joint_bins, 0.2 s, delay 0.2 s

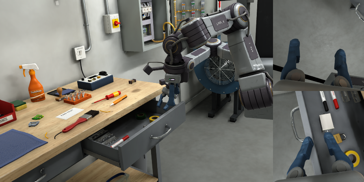R joints 104 34 69 102 33 0 83, 463 -34 147, 36 58 -73, 93 -29 22, 23. L joints 163 -18 -65 112 -73 -58 -169, 289 331 350, 10 -9 -99, 10 -99 10, 72. Torso joints 405. Base. Camera 42 1119 666, 41 -85 -33, -91 -40 -9

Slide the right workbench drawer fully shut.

133 115 120 152 148 164 151 0 128 128 128 128 128 128 128 255 128 128 128 128
